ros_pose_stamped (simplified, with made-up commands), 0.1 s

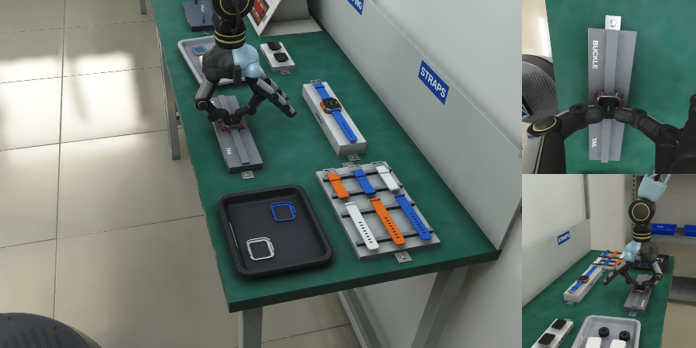R 684 25 40, 1 0 -100, 95 -31 1, 12, tips 0 -19 158, 30 125 157, 0 17 160, -30 124 157. Camera 183 -830 712, 43 63 -64, 84 -55 2
pose: {position: {x: 0.6835, y: 0.0248, z: 0.0399}, orientation: {x: 0.810, y: 0.586, z: 0.002, w: 0.003}}
gripper: {position: 0.0124}
thumb: {thumb_x: 0.0000, thumb_y: -0.0188, thumb_z: 0.1585}
index: {index_x: 0.0303, index_y: 0.1247, index_z: 0.1568}
middle: {middle_x: 0.0000, middle_y: 0.0169, middle_z: 0.1599}
ring: {ring_x: -0.0303, ring_y: 0.1243, ring_z: 0.1571}

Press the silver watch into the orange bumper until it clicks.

pose: {position: {x: 0.6841, y: 0.0248, z: 0.0361}, orientation: {x: 0.810, y: 0.586, z: 0.002, w: 0.003}}
gripper: {position: 0.0096}
thumb: {thumb_x: 0.0000, thumb_y: -0.0176, thumb_z: 0.1575}
index: {index_x: 0.0303, index_y: 0.1241, index_z: 0.1575}
middle: {middle_x: 0.0000, middle_y: 0.0143, middle_z: 0.1600}
ring: {ring_x: -0.0303, ring_y: 0.1239, ring_z: 0.1576}
